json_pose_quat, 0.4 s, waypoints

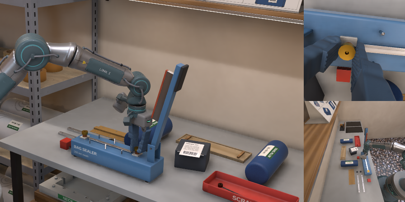R 383 -521 94, -1 0 -100, 42 91 0, 22. Base. Camera -1101 -1032 854, 90 28 -34, 31 -95 4
{"arm": {"position": [0.383, -0.521, 0.094], "rotation": [0.004, -0.213, -0.977, -0.001], "gripper": 0.022}, "base": [0.000, 0.000, 0.000]}

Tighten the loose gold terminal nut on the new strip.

{"arm": {"position": [0.389, -0.528, 0.095], "rotation": [-0.001, -0.604, -0.797, -0.001], "gripper": 0.000}}
